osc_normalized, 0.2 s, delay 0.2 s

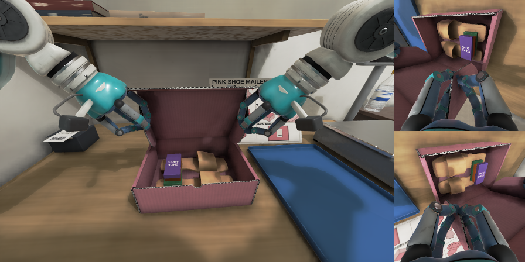R 441 -133 199, 32 47 -82, 66 51 55, 3, tips 0 -9 119, 1 0 115, 0 7 118, -21 0 122. L 447 107 206, 31 -50 -81, -63 53 -57, 1, tips 0 5 115, 11 0 121, 0 -9 120, -12 0 118. Base. Head -3 29. Camera 166 -5 341, 88 -4 -48, -5 -100 0

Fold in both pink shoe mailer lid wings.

[-0.039, -0.001, -0.062, 0.001, -0.037, 0.001, 1.00, 0.000, 0.000, 0.000, 0.000, 0.000, 0.000, 0.000, 0.000, 0.000, 0.000, 0.000, 0.000, -0.041, 0.000, -0.058, 0.005, -0.046, 0.003, 1.00, 0.000, -0.008, -0.005, 0.000, 0.000, 0.000, 0.000, 0.000, 0.000, 0.000, 0.000, 0.000, 0.000, 0.000, 0.000, 0.000, 0.000]
